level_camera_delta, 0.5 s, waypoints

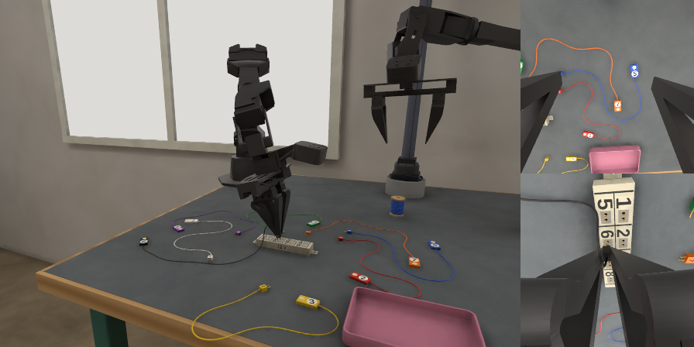R 30 219 524, 24 97 -11, 42 0 91, 5. L 275 70 598, 5 100 1, 87 -4 -49, 66. Camera 258, 0 22 98, 100 1 0

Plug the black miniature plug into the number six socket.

R503502500499500499495
